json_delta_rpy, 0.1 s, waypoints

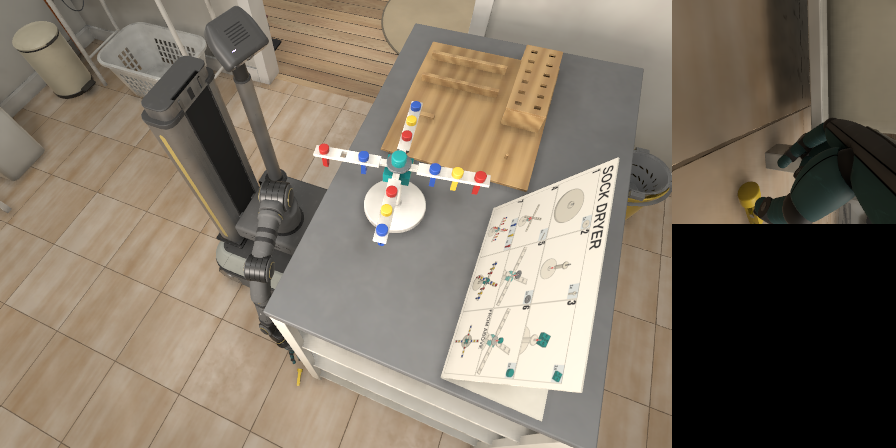R 273 -411 49, 18 -54 -82, 95 32 0, 22, tips 12 16 104, 13 64 105, 5 36 63. Base. Camera 646 -605 1717, -26 43 -87, 91 40 -7

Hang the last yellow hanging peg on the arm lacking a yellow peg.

{"arm": {"position": {"x": 2.4, "y": -14.7, "z": -19.3}, "rotation": {"roll": -0.3, "pitch": 0.1, "yaw": -0.4}, "thumb": {"thumb_x": -0.2, "thumb_y": -0.2, "thumb_z": 0.0}, "index": {"index_x": 0.0, "index_y": -0.3, "index_z": -0.7}, "middle": {"middle_x": -0.1, "middle_y": -0.2, "middle_z": -0.5}}, "base": {"forward": 0.0, "left": -0.2, "turn_left": 0.0}}
